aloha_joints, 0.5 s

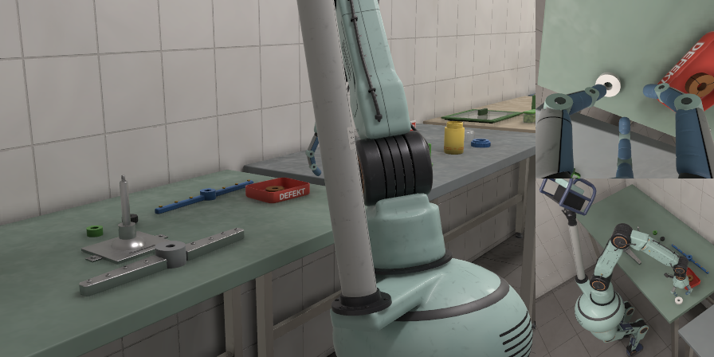R joints 44 14 106 10 52 -48, 320 -315 73, 2 0 -100, 100 -3 2, 58, tips 0 -37 147, 32 19 147, -32 19 147. Torso joints 190. Base. Camera -616 960 415, 65 -72 -22, -74 -67 -2
[0.776, 0.252, 1.845, 0.176, 0.904, -0.843, 0.41, 0.000, -0.037, 0.147, 0.032, 0.019, 0.147, -0.032, 0.019, 0.147, 0.190, 0.000, 0.000, 0.000]

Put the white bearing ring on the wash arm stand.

[0.862, 0.274, 1.917, 0.193, 0.830, -0.984, 0.41, 0.000, -0.038, 0.147, 0.033, 0.019, 0.147, -0.032, 0.018, 0.147, 0.190, 0.000, 0.000, 0.000]
